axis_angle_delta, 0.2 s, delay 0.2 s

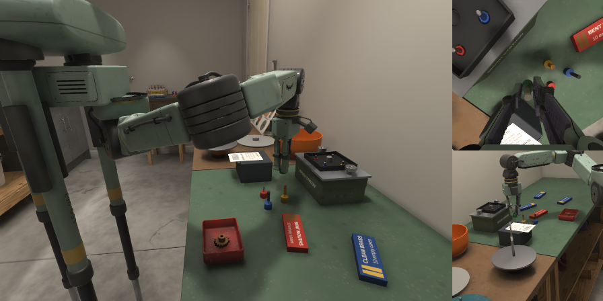R 669 20 95, 0 0 -100, -71 -71 0, 21. Base. Camera 431 -610 382, 9 93 -35, 99 -10 -2

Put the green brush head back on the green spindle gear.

position: 5.8 0.8 6.6; rotation: -0.67 0.36 0.65 0.1; gripper: 0.0
